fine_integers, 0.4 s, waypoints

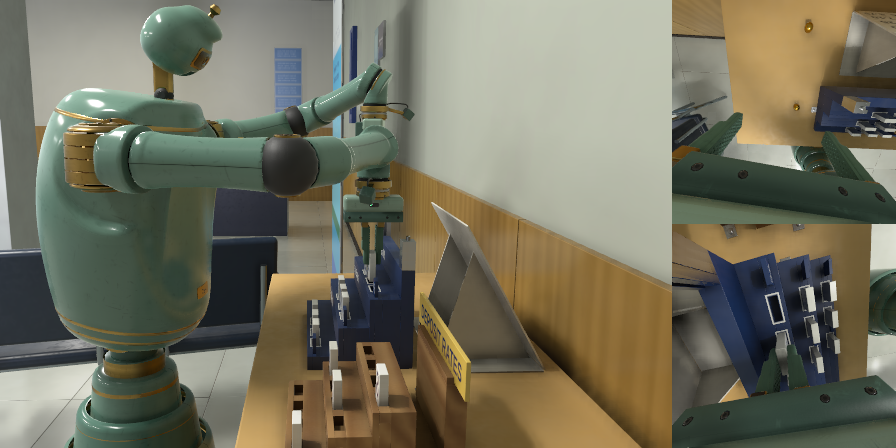R 502 -7 177, 0 0 -100, -98 -18 0, 11. L 477 352 322, 0 0 -100, 0 -100 0, 110. Base. Camera 580 -1152 441, -13 98 -17, 99 13 1
50190,-716,17724,-24072,20143,44,1081,47702,35221,32247,31413,14,-23,11000,0,0,0

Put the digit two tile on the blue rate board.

50274,-857,17247,-24040,20180,47,0,47693,35194,32261,31416,8,-18,11000,16,16,-2
